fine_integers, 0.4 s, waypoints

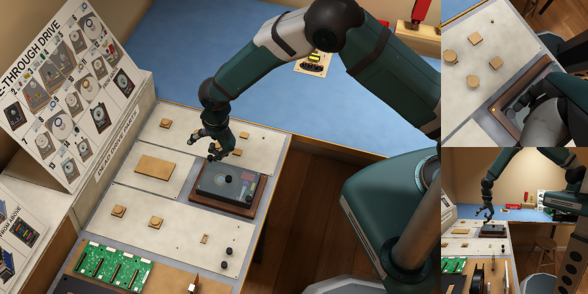R 455 390 87, 31 51 -80, -41 -69 -60, 46, tips 15 3 124, 14 86 125, 6 44 74. Base. Camera -339 607 1145, 59 -19 -79, -31 -95 0
45520,38983,8712,-24240,6690,-2208,4634,1502,321,12400,1448,8555,12534,620,4355,7430,0,0,0

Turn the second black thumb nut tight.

44463,38997,8671,-24655,-4394,1486,4481,1502,313,12402,1503,8335,12632,622,4371,7374,0,0,0
